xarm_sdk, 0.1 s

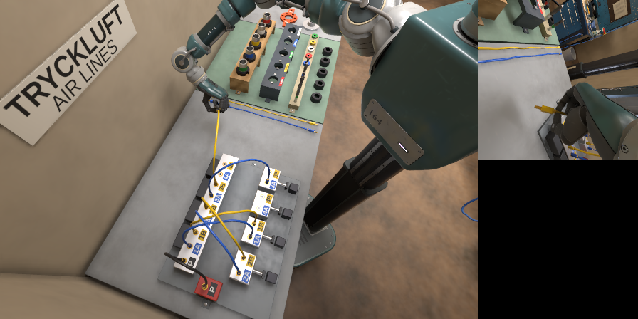R 315 -421 139, 19 40 -90, -93 37 -3, 0, tips 18 37 107, 19 53 109, 6 43 70, -10 41 62, -22 40 57. Base. Camera 476 132 821, -20 -43 -88, -92 40 2
arm.set_servo_cartesian([315.0, -421.2, 138.7, -177.9, 26.2, -110.6])
arm.set_gripper_position(0)
arm.move_thumb(17.9, 36.6, 106.8)
arm.move_index(18.8, 53.0, 108.7)
arm.move_middle(6.4, 43.4, 69.9)
arm.move_ring(-9.9, 40.9, 62.3)
arm.move_little(-21.5, 39.6, 56.7)
base.move(0.0, 0.0, 0.0)

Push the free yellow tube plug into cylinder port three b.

arm.set_servo_cartesian([302.7, -385.3, 146.8, -181.5, 38.5, -119.9])
arm.move_thumb(17.6, 42.2, 104.5)
arm.move_index(19.8, 47.2, 105.4)
arm.move_middle(6.3, 43.6, 70.2)
arm.move_ring(-9.9, 40.9, 62.7)
arm.move_little(-21.0, 39.7, 56.5)
base.move(0.0, 0.1, 0.0)
